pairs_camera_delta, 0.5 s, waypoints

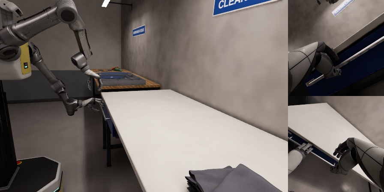R -364 -51 1276, -8 97 23, 94 0 34, 40, tips 14 23 134, 25 79 135, 7 78 136, -12 79 131. L -367 103 1456, 70 58 41, -63 78 -3, 40, tips 14 -26 134, 25 -75 135, 7 -89 137, -11 -76 131. Base. Camera 1227, 3 -97 -24

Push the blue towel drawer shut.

R: grip=+1 thumb thumb_x=+0 thumb_y=+0 thumb_z=+0 middle middle_x=+0 middle_y=+0 middle_z=+0 ring ring_x=+0 ring_y=+0 ring_z=+0 | L: position x=-44 y=-39 z=-19 rotation rx=-0.1 ry=-0.2 rz=+1.0 grip=-7 thumb thumb_x=+0 thumb_y=+1 thumb_z=+0 index index_x=+1 index_y=+0 index_z=+0 middle middle_x=+0 middle_y=+14 middle_z=-2 ring ring_x=+0 ring_y=+0 ring_z=+0 | base forward=+0 left=+0 turn_left=+0.0
